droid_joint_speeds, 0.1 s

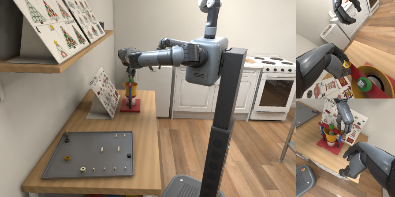R joints 24 72 -20 116 88 -73 13, 514 -256 273, -32 13 -94, 83 51 -21, 40, tips 17 18 124, 26 75 125, 6 75 124, -15 75 121. L joints 74 28 -69 71 96 -54 -30, 635 -75 226, 0 0 -100, -17 99 0, 20, tips 17 -27 123, 25 -65 125, 6 -63 124, -13 -41 58. Torso joints 841. Base. Camera -258 1271 739, 44 -81 -40, -87 -49 3

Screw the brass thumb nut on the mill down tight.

[-0.01, 0.01, 0.01, 0.02, 0.00, 0.00, 0.01, 0.58, 0.000, 0.000, 0.000, 0.000, 0.000, 0.000, 0.000, 0.000, 0.000, 0.000, 0.000, 0.000, 0.22, -0.67, 0.37, -1.31, 0.45, -1.05, -1.87, 0.94, 0.000, 0.000, 0.000, 0.000, 0.000, 0.000, 0.000, 0.000, 0.000, 0.000, 0.000, 0.000, 0.000, 0.000, 0.000, 0.00]
